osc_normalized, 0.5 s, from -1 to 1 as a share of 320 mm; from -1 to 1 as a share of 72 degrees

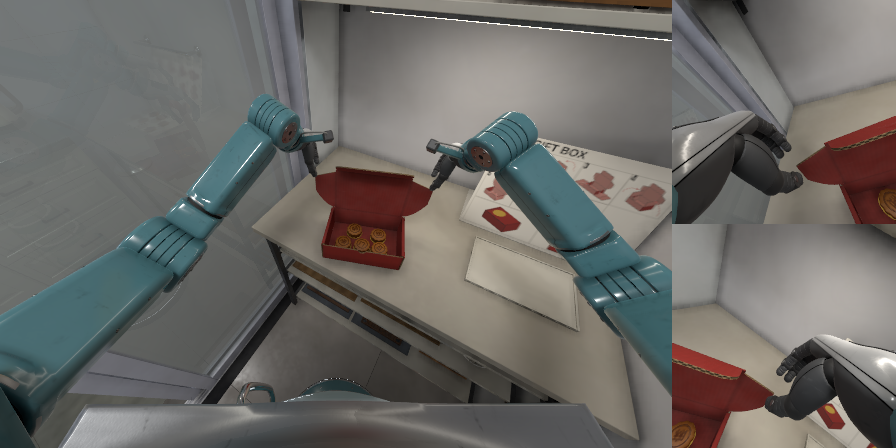R 580 -255 1034, 15 17 -97, 90 -43 7, 34, tips 15 23 124, 21 71 126, 4 71 125. L 638 59 1035, 8 -20 -98, -100 -6 -7, 34, tips 15 -23 125, 21 -71 126, 4 -71 125. Base. Head 0 50. Camera 129 0 1403, 64 0 -77, 0 -100 0

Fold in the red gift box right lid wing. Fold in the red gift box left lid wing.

[0.027, 0.033, -0.197, -0.006, -0.006, 0.017, 0.30, 0.000, 0.000, 0.000, 0.000, 0.000, 0.000, 0.000, 0.000, 0.000, 0.024, -0.046, -0.199, -0.007, -0.010, -0.025, 0.30, 0.000, 0.000, 0.000, 0.000, 0.000, 0.000, 0.000, 0.000, 0.000, 0.000, 0.000, 0.000, 0.000, 0.000]
